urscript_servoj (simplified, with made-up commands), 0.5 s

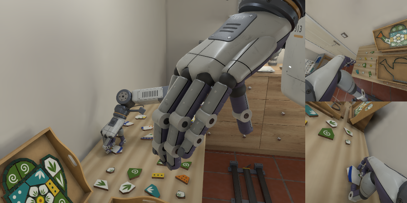R joints 45 19 1 34 48 -69 -77, 663 -338 801, -1 -1 -100, 63 77 -1, 32, tips 16 15 108, 16 79 109, 6 43 74, -10 41 66, -22 39 60. L joints 94 76 -70 129 70 -97 70, 459 337 1203, 0 0 -100, -92 -39 0, 96, tips 15 12 123, 21 -106 124, 4 -106 125, -13 -107 122, -28 -104 102. Torso joints 781. Base. Camera 530 596 1338, -3 -94 -33, -100 4 -3
right: servoj([0.7801, 0.3271, 0.0253, 0.5940, 0.8437, -1.2067, -1.3431])
right: rq_move(171)
right: set_thumb([0.016, 0.015, 0.108])
right: set_index([0.016, 0.079, 0.109])
right: set_middle([0.006, 0.043, 0.074])
right: set_ring([-0.010, 0.041, 0.066])
right: set_little([-0.022, 0.039, 0.060])
left: servoj([1.6390, 1.3241, -1.2217, 2.2502, 1.2151, -1.7013, 1.2277])
left: rq_move(0)
left: set_thumb([0.015, 0.012, 0.123])
left: set_index([0.021, -0.106, 0.124])
left: set_middle([0.004, -0.106, 0.125])
left: set_ring([-0.013, -0.107, 0.122])
left: set_little([-0.028, -0.104, 0.102])
set_torso([0.781])
set_base([0.000, 0.000, 0.0000])

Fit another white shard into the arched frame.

right: rq_move(182)
right: set_thumb([0.016, 0.017, 0.107])
right: set_index([0.016, 0.072, 0.107])
right: set_ring([-0.010, 0.040, 0.065])
